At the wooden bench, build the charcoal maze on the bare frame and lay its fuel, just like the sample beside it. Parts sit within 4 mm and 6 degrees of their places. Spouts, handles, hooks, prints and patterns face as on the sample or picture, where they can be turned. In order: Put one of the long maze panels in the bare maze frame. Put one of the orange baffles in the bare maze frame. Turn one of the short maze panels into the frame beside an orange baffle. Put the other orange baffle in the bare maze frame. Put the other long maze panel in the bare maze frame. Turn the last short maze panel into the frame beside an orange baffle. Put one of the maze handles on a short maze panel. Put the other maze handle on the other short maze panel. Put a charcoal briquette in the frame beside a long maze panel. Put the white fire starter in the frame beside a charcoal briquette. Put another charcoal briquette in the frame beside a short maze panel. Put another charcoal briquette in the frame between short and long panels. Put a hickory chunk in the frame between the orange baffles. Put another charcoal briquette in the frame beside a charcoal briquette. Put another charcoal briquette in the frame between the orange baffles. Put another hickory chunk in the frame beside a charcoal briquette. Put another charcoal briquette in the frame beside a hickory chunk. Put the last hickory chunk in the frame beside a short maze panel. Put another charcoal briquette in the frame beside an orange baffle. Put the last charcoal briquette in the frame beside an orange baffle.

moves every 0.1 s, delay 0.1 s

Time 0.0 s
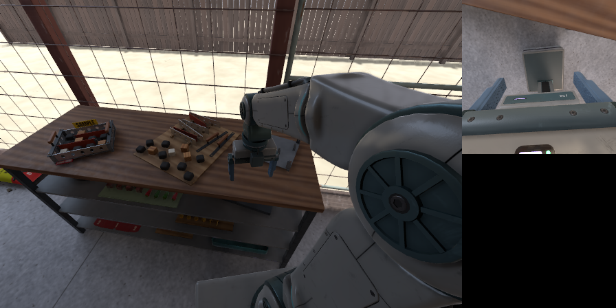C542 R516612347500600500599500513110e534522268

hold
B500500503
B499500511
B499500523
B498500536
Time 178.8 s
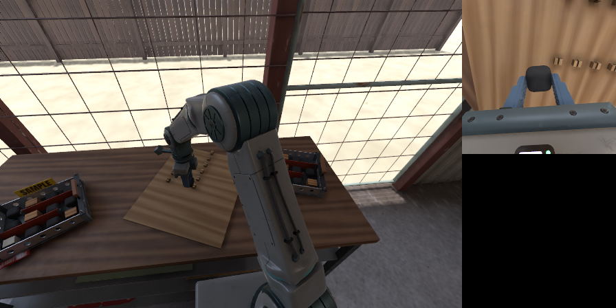C542 R461649374500600501509499600040e504539317

R566496522500502500500
R566495523500502500500
R565495522
R565495522500502499500
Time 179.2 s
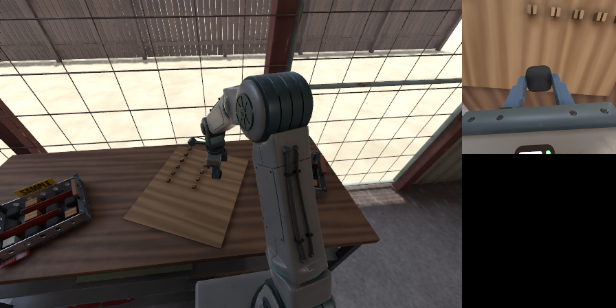C542 R489647383500600501511499599040e517537318

R566496522500502499500
R566496522500502500500
R566496522500502500500
R566496523500502500500
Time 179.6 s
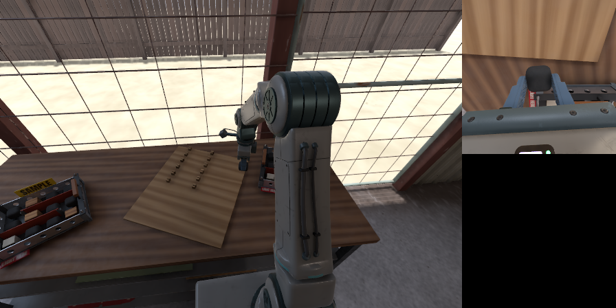C542 R518645393500600500514500599040e528537321

R565496522500502500500e521509513
R565496522e521511513
R565496522501502499500e525514515
R566496522e528516516
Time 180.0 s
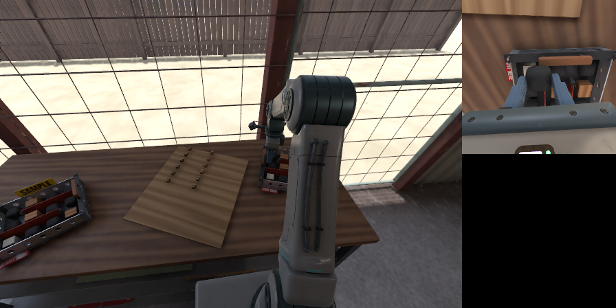C542 R542644401500600500516500599040e538541326

R566496522500502500500
R566497522500502500500
R565500522500502500500
R563505521
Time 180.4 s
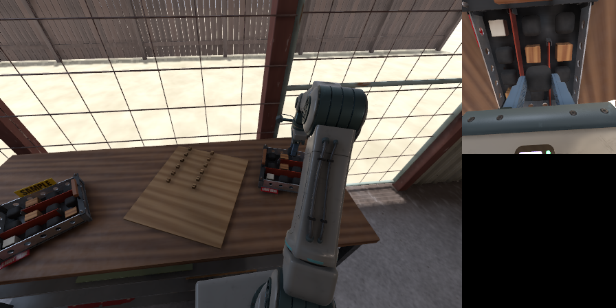C542 R574642411500600500519500598040e551550334

R553514517501501499500
R540522513501501499500
R522525507
R509525503
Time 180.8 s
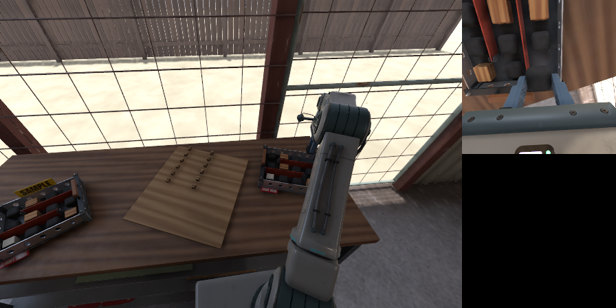C542 R596647419501600500521500598040e563563342

R501516501
hold
hold
hold
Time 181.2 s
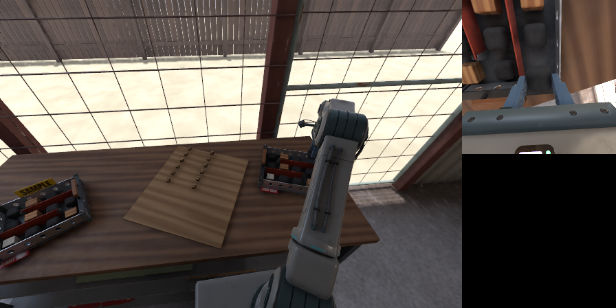C542 R599654419501600500521500598040e565567344

R500512500
R500523500
R500528500
R500524499
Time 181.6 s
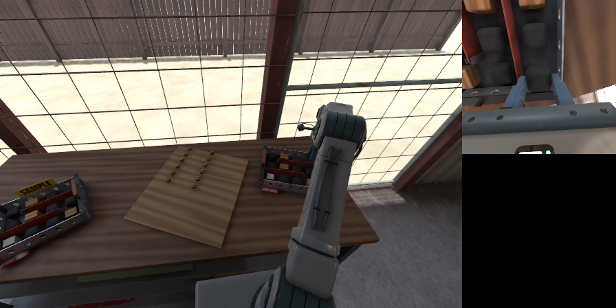C542 R599660419501600500521500598040e565569344

R500519499
R500513500
R500506500
hold
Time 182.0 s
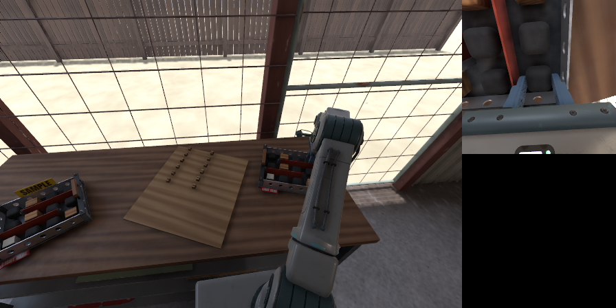C542 R599667419501600500521500598040e566572346

R500500500
hold
R500500500500500500510
R500500500500500500505
R500498500
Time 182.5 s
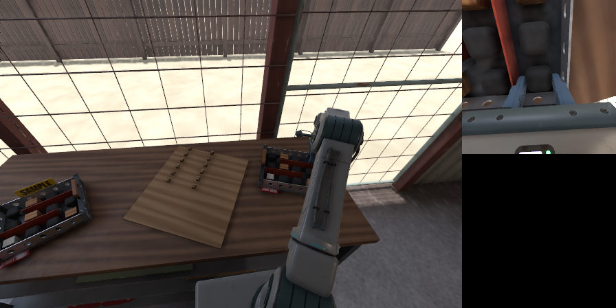C542 R599667419501600500521500598050e566573346

R500488500
R500476500
R499462499
R497453496500500500540
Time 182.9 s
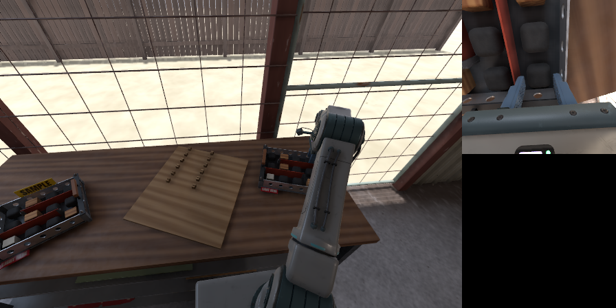C542 R599663419501600500521500598045e565570345

R492451490500500500540
R486454483500500500540
R482459478500500500525
R481464476
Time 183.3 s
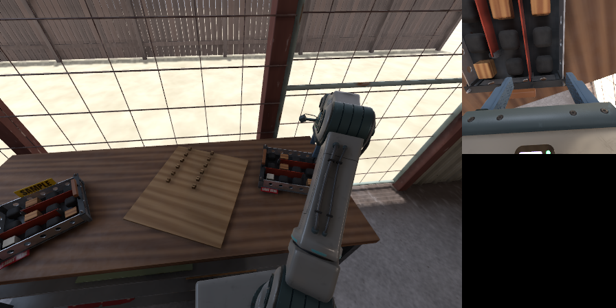C542 R596643415501600501521499598085e562558338

R484472480
R488480485
R494490492
hold
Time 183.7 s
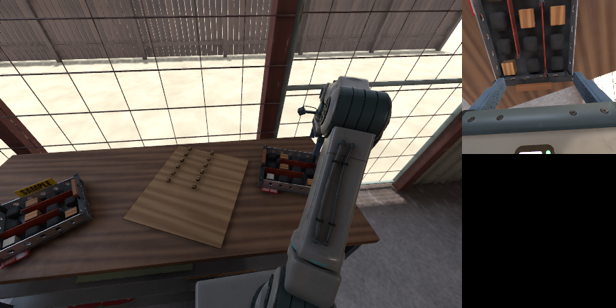C542 R589630407501600501521499598110e557547329

R500500500
hold
hold
hold
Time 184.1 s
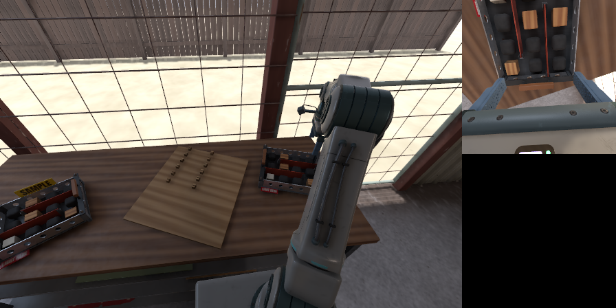C542 R588630406501600500521499598110e556546328

hold
hold
hold
hold
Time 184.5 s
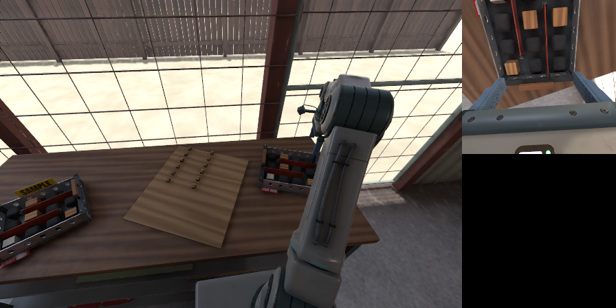C542 R588630406501600500521499598110e556546328

hold
hold
hold
hold
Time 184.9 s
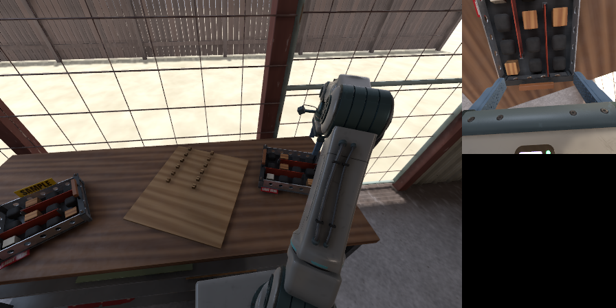C542 R588630406501600500521499598110e556546328

done
